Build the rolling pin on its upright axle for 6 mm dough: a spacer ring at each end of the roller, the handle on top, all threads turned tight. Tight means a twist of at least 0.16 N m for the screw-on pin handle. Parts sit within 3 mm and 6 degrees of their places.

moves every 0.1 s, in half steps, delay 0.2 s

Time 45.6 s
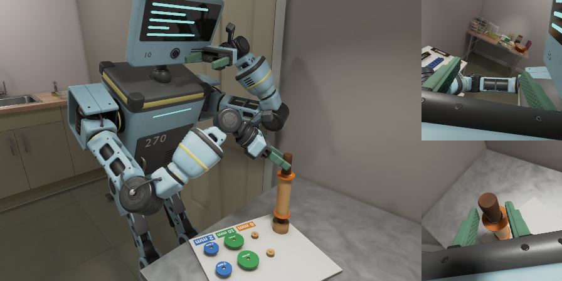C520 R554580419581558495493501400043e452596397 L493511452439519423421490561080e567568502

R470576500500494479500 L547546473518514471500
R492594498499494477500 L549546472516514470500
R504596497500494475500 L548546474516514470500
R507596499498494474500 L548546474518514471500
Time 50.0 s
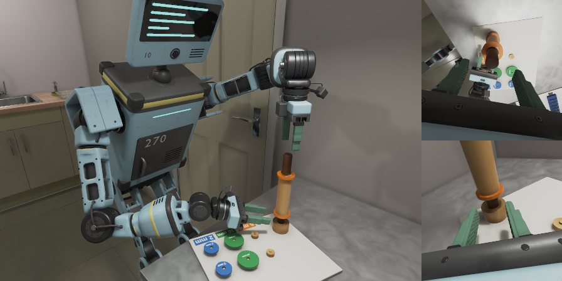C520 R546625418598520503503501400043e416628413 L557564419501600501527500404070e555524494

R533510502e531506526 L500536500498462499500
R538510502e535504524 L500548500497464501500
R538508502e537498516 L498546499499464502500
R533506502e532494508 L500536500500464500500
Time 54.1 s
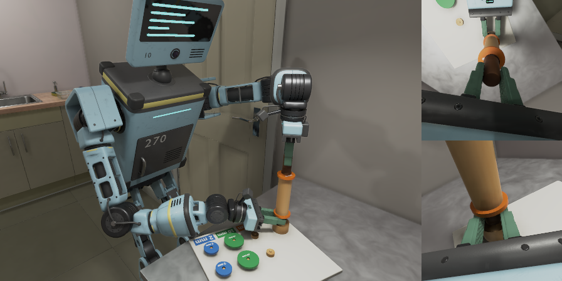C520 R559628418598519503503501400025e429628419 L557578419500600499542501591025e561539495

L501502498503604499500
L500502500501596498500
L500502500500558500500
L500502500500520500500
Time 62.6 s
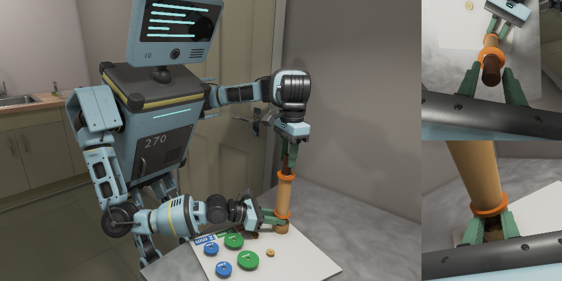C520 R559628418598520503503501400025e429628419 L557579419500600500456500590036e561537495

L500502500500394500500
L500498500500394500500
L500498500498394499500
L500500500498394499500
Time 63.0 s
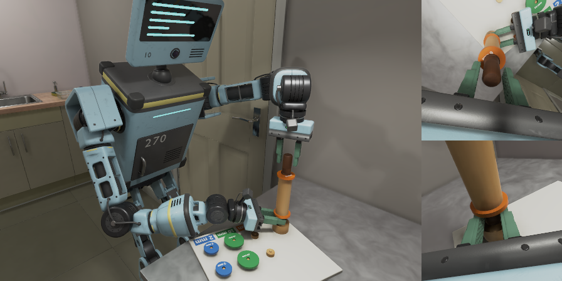C520 R559628418598520503503501400025e429628419 L557579419500600499405500531036e561536495

L500502500500394500500
L500500500500394500500
L500500500500394500500e496486503
L500500500500394500500
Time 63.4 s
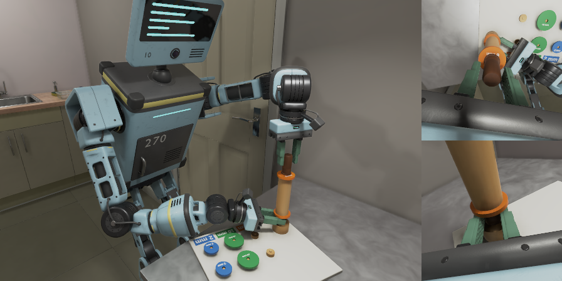C520 R559628418598520503503501400025e429628419 L557579419500600499412500453036e561535495

L500498500501394498500
L500500500501396498500
L500500500498396499500
L500500500498394499500
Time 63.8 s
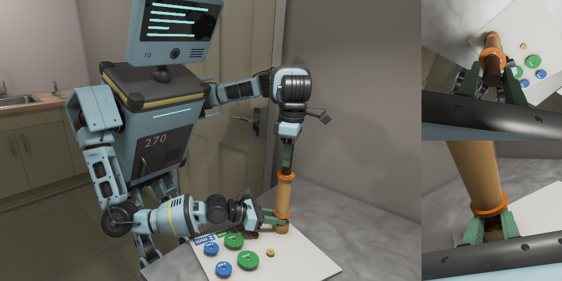C520 R559628418598520503503501400025e429628419 L557579419500600500474500404036e560532495

L500500500500394500500
L500500500500394500500
L500500500500394500500e493480501
L500498500498402499500
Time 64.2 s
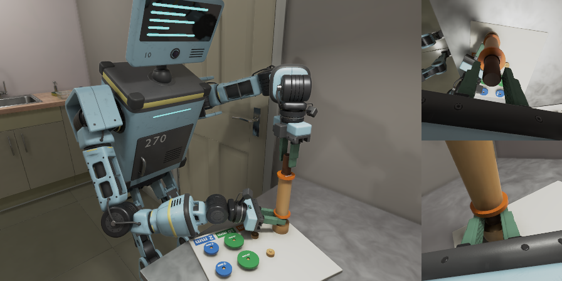C520 R559628418598520503503501400025e429628419 L557579419500600499551500414036e559530496

L500500500500440500500
L500500500500480500500
hold
L499500502500500500500
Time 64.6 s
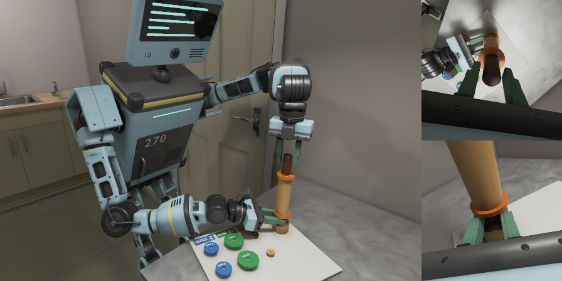C520 R559628418598520503503501400025e429628419 L557579419500600499590500456036e558528496

hold
L500500500500508500486
L500500500500544500500
L500500500502584501500
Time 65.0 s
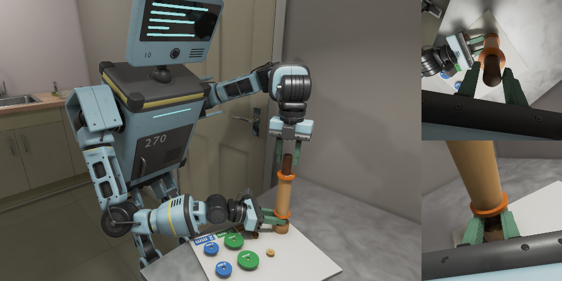C520 R559628418598520503503501400025e429628419 L557579419500600499589499455036e559528496

L500500500502602501500
L500500500500606500500
L500500500500606500500
L500500500502606501500
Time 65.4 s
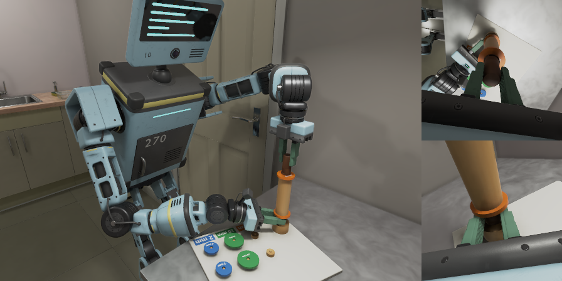C520 R559628418598519503503501400025e429628419 L557579419500600499546499411025e560530496

L500502500502606501500
L500502500502606501500
L499502502500606500500
L499502502500606500500
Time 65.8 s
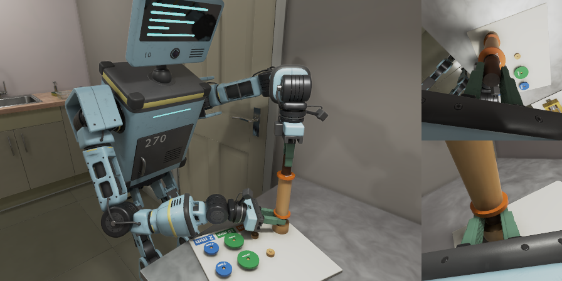C520 R559628418598520503503501400025e429628419 L557579419500600499468499405025e560533496

L500502500502606501500
L500502500502604501500
L500502500502604501500
L500502500503606499500e499504497
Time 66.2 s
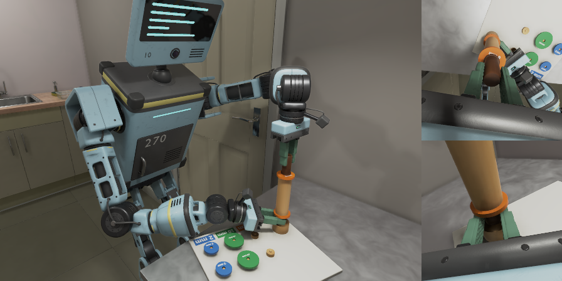C520 R559628418598520503503501400025e429628419 L557579419500600499409500458025e561535495

L500502500501606498500
L502502501500606500500
L502502501502606501500
L500502500503606499500
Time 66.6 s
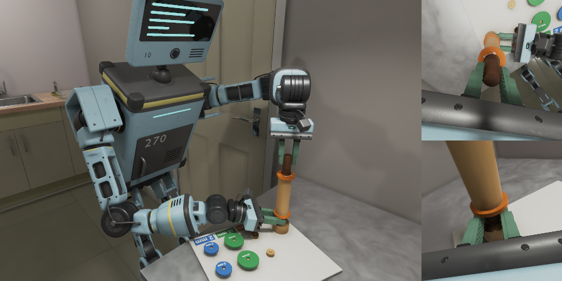C520 R559628418598519503503501400025e429628419 L556579419500600499407501536025e561537495

L500502500501606498500
L500502500500606500500
L502502501502606501500
L500502500502606501500
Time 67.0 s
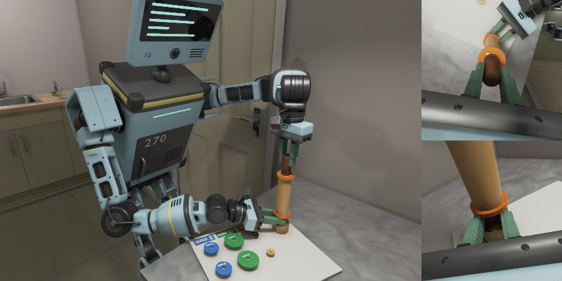C520 R559628418598519503503501400025e429628419 L557579419500600499462501592025e561539495

L500502500500606500500e500496500
L500502500500606500500
L500502500501606498500
L500502500501606498500
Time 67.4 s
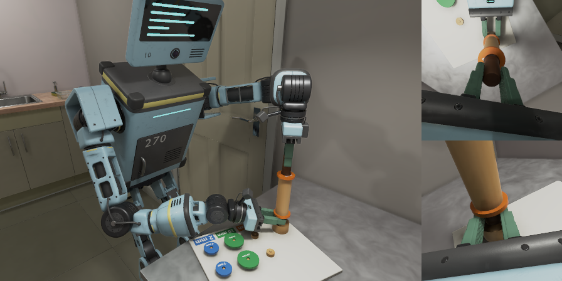C520 R559628418598520503503501400025e429628419 L557579419500600499540501592025e562539495

L500502500502604501500
L500502500502598501500
L500502500500562500500
hold
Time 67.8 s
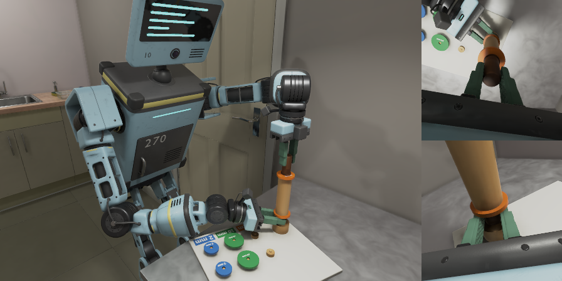C520 R559628418598520503503501400025e429628419 L557579419500600499594501535025e562540495

hold
hold
L500502500501456498511
L500502500501410498500
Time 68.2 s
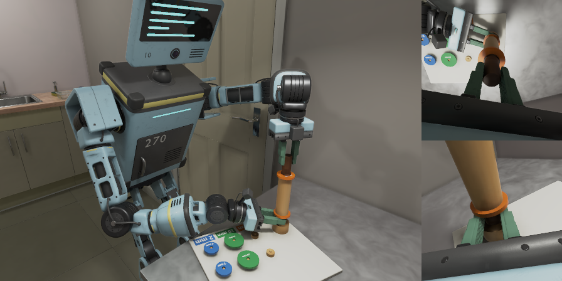C520 R559628418598520503503501400025e429628419 L557579419500600499598500518025e562540495

L500500500500394500500
L500498500498394499500
L500500500498394499500
L500500500500394500500
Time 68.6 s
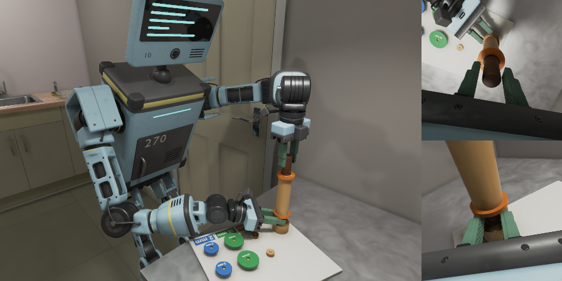C520 R559628418598520503503501400025e429628419 L557579419500600499569500573036e562540495

L500500500500394500500e498490499
L500500500498394499500
L500498500498394499500
L500498500500396500500
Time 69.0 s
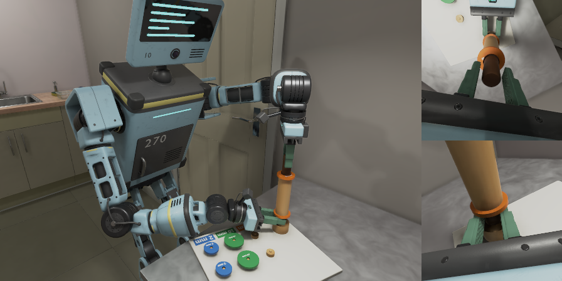C520 R559628418598520503503501400025e429629419 L557579419500600499495501600036e561539495

L501500498500396500500
L500500500498394499500
L500500500498394499500e500488504
L500500500500394500500
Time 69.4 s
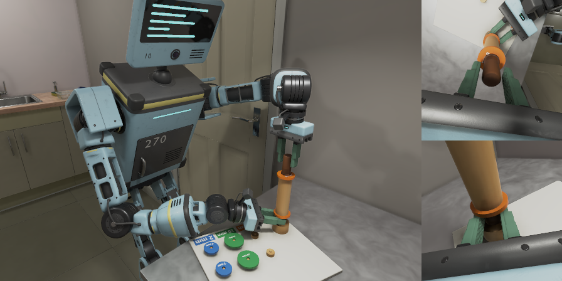C520 R559628418598520503503501400025e429629419 L557579419500600499424501565036e561538495

L500500500500394500500
L500504500500394500500
L500500500498394499500
L500500500498396499500
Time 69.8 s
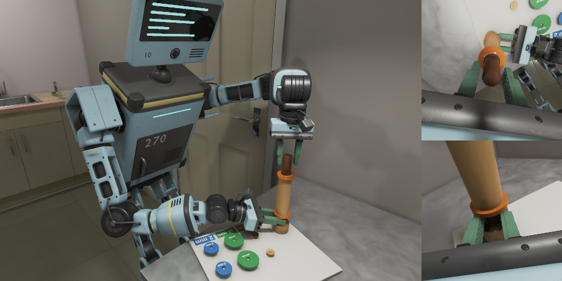C520 R559628418598520503503501400025e429628419 L557579419500600499400500490036e561536495

L500498500500396500500
L500498500500394500500e496486500
L500500500501394498500
L500500500500394500500
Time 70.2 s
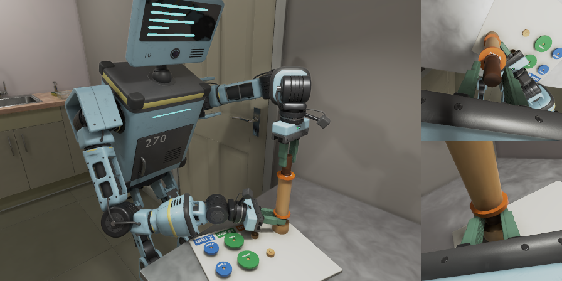C520 R559628418598520503503501400025e429628419 L557579419500600499438499422036e561534496

L500500500500394500500
L500500500500394500500
L498500499498396499500
L500500500499396497500e494482499
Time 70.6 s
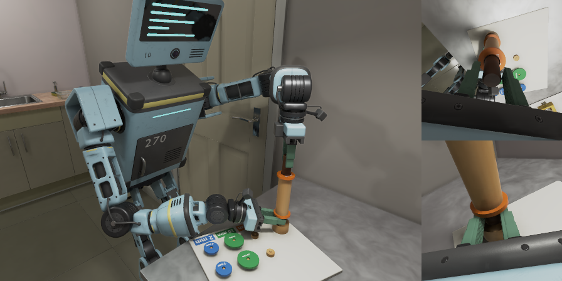C520 R559628418598520503503501400025e429628419 L557579419500600500514500401036e560532496

L502500501500394500500
L500500500500402500500
L500500500500440500500
L500500500500478500500
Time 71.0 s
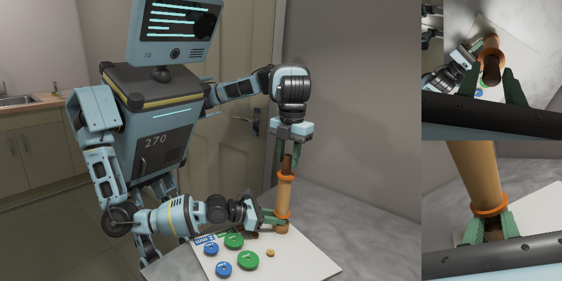C520 R559628418598520503503501400025e429628419 L557579419500600499581499441036e559529496

hold
hold
L500500500500546500486
L500500500500592500500
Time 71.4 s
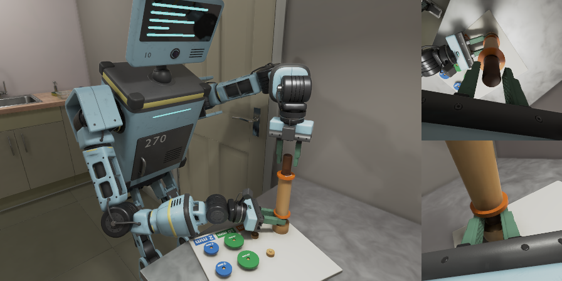C520 R559628418598520503503501400025e429628419 L557579419500600500590500457036e559529496

L500500500500606500500
L500500500502606501500
L500500500502606501500
L499500502502606501500
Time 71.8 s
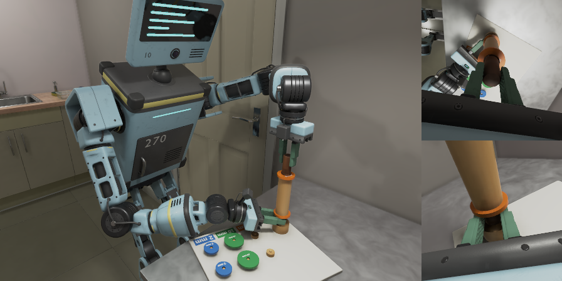C520 R559628418598520503503501400025e429628419 L557579419500600499546499411025e560531496

L499500502502606501500
L499500502502606501500
L500500500502606501500
L500500500502606501500e499504497
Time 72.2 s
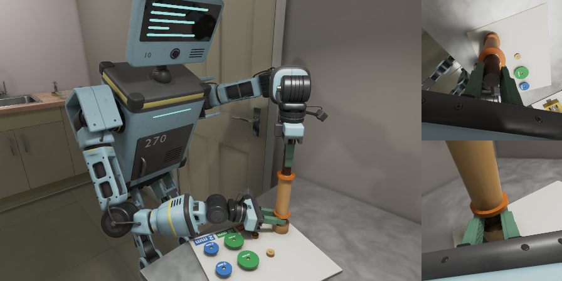C520 R559628418598520503503501400025e429628419 L557579419500600499467499405025e561534496

L499500502502606501500
L499500502503606499500
L499500502503606499500
L500500500502604501500
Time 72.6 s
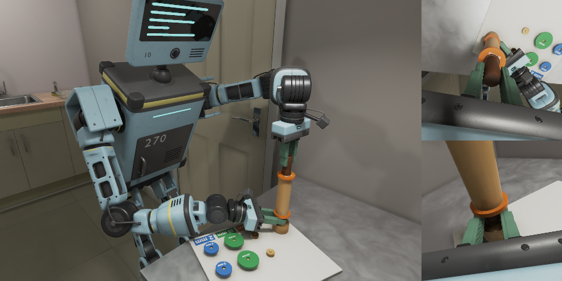C520 R559628418598519503503501400025e429628419 L557579419500600499409500458025e561535496

L500500500502606501500
L500500500502606501500
L500500500501606498500
L500502500501606498500
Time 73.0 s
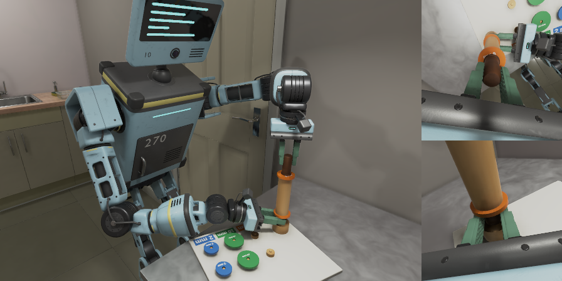C520 R559628418598519503503501400025e429628419 L557579419500600499407500537025e561537495

L502502501502606501500
L502502501502606501500e500502500
L500502500501606498500
L499502502501606498500
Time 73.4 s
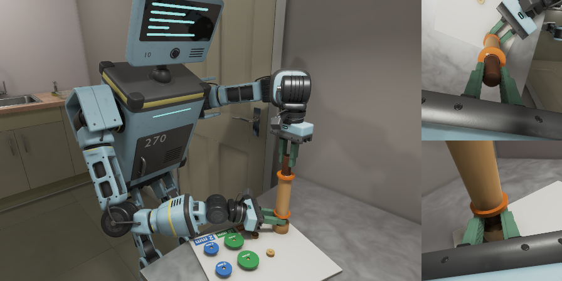C520 R559628418598520503503501400025e429628419 L557579419499600499462501593025e561539495

L500502500500606500500
L500502500502606501500
L500502500503606499500
L500502500500606500500
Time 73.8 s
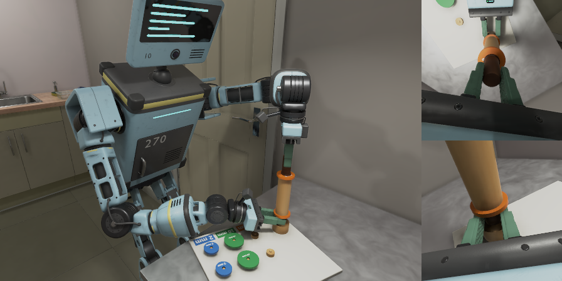C520 R559628418598519503503501400025e429629419 L557579419500600499541501591025e562540495

L500502500500606500500
L500502500500598500500
L500502500501560498500
L500500500501522498500
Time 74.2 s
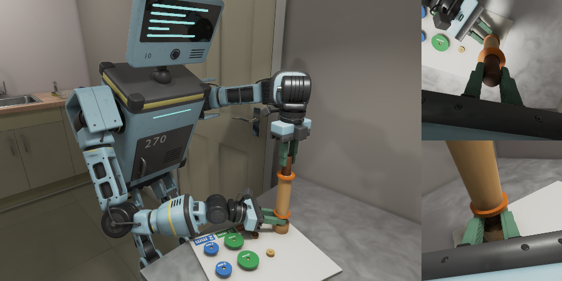C520 R559628418598519503503501400025e429629419 L557579419500600499594501534025e562541494

hold
L500500500500500500500
L500500500500492500511
L500500500500456500500e498490499
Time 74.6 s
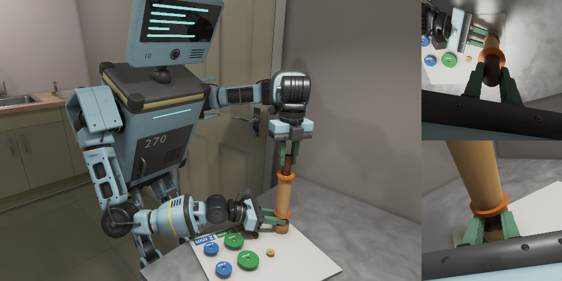C520 R559628418598519503503501400025e429629419 L557579419500600499599500516025e562542494

L500500500500418500500
L500500500501402498500
L500504500501398498500
L500500500498398499500
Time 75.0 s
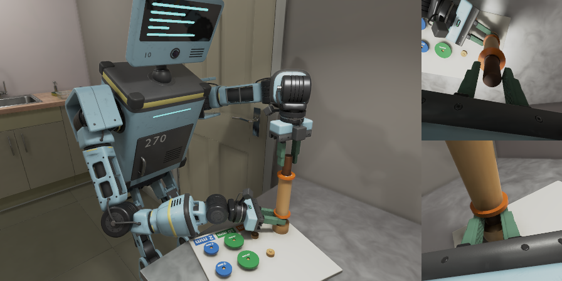C520 R559628418598520503503501400025e429628419 L557579419500600499583501555036e561540495

L500498500498398499500
L500500500500398500500
L500500500500398500500
L500500500498398499500e500492500
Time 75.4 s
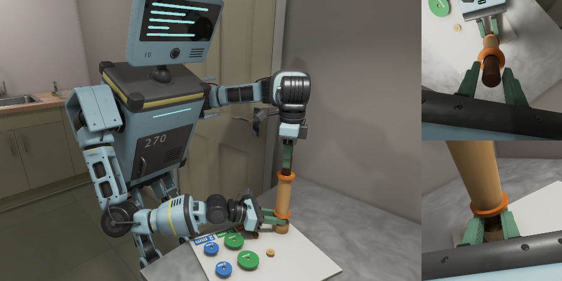C520 R559628418598520503503501400025e429628419 L557579419500600499520501598036e561540495

L500500500498398499500
L500500500500398500500
L500500500500398500500
L500498500498398499500e500486504
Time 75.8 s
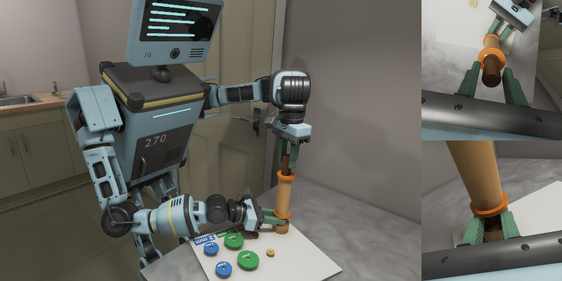C520 R559628418598520503503501400025e429628419 L557580419500600499445501584036e561538495

L500500500498398499500
L500500500500398500500
L500500500500398500500
L500500500501398498500
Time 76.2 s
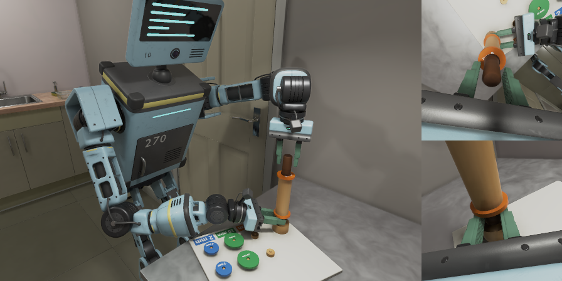C520 R559628418598520503503501400025e429628419 L557580419500600499402500521036e561536495

L500500500500400500500
L500500500498398499500
L502500501498398499500
L500500500500398500500
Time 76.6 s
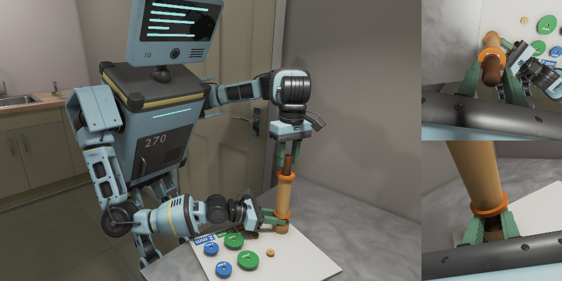C520 R559628418598520503503501400025e429628419 L557580419500600499415500447036e561535495

L500500500500398500500e496486500
L500498500501398498500
L499498502500398500500
L500500500498398499500
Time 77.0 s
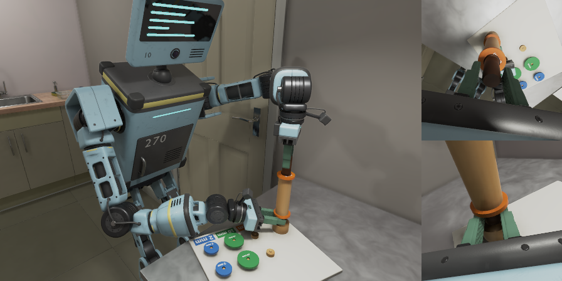C520 R559628418598520503503501400025e429628419 L557580419500600499478499403036e560533496

L500502500500406500500
L500500500500442500500
L500500500500480500500
hold
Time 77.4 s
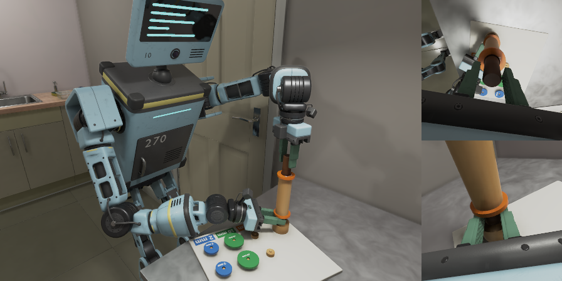C520 R559628418598520503503501400025e429628419 L557580419500600499547499412036e560531496

hold
L500500500500546500486
L500500500500590500500
L500500500500604500500
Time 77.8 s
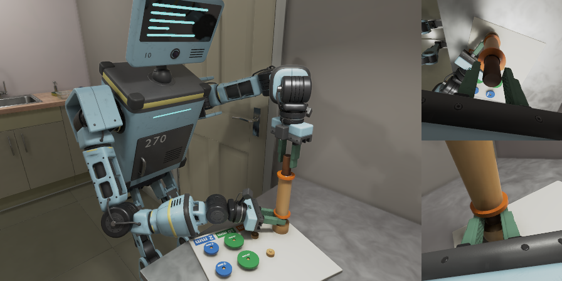C520 R559628418598520503503501400025e429628419 L557580419500600499546499411036e560532496

L500500500500606500500
L500500500500606500500e502504501
L500500500502606501500
L500500500502606501500
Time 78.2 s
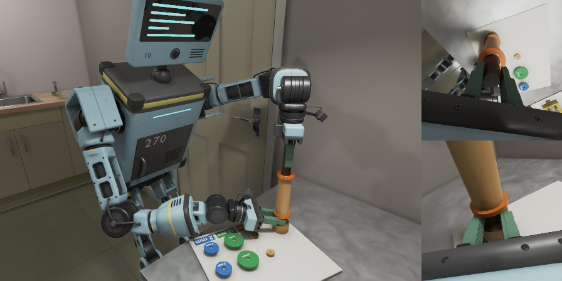C520 R559628418598520503503501400025e429628419 L557580419500600499469499405025e561534496

L500500500500606500500
L499500502500606500500
L500500500502606501500
L500500500502606501500
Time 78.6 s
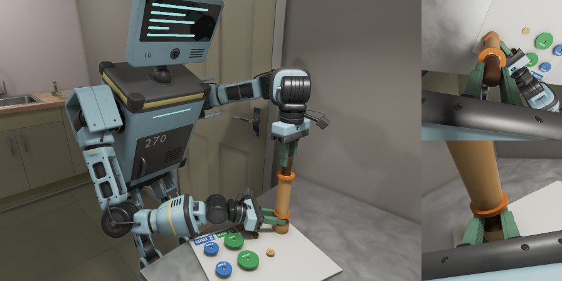C520 R559628418598520503503501400025e429628419 L557580419500600499410500457025e561536496

L500500500502604501500
L499500502500604500500
L499500502500606500500
L500500500503606499500e498502499
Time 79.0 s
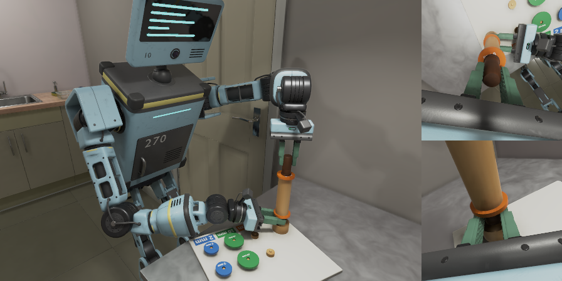C520 R559628418598519503503501400025e429628419 L557580419500600499406500535025e561538495

L500500500503606499500
L500500500502606501500
L502502501502606501500
L502500501500598500500
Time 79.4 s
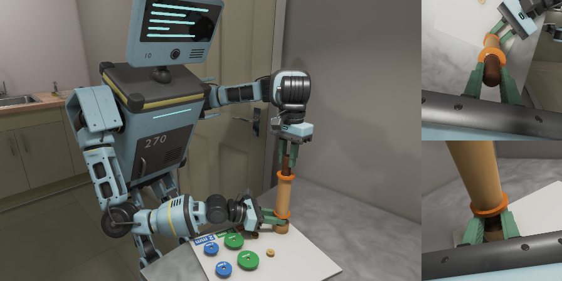C520 R559628418598519503503501400025e429629419 L557580419500600499461501592025e562539495

L500500500500588500500
R499500502 L497500501502576501500
L497500501502564501500
L499500502500552500500
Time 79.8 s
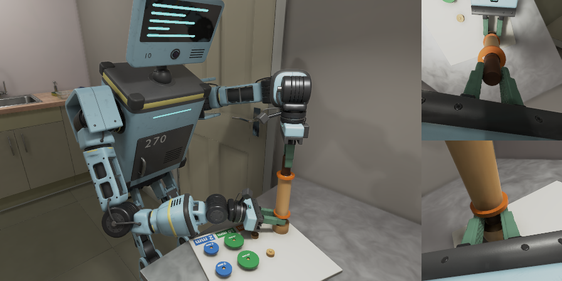C520 R559628418598519502502501400025e429629421 L557580419500600499528501596026e562540495

L500500500501540498500
L500500500501524498500
L500500500502512501500
hold
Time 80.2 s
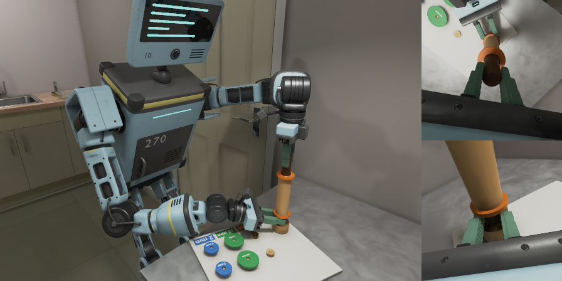C520 R559628418598520502502501400025e429629421 L557580419500600499558501581025e562541495

L499500502500502500500
hold
L500500500
R500500500500498500517 L500500500500502500525
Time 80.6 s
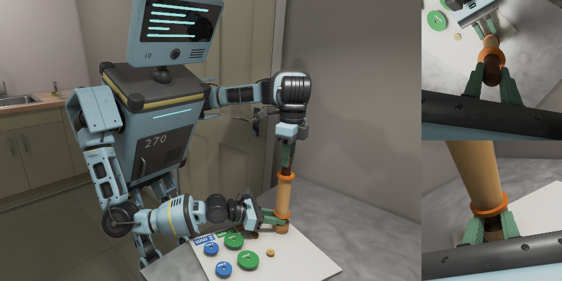C520 R559628418598519502502501400025e429629420 L557580419500600499560501580025e562541495

hold
hold
hold
R497500501
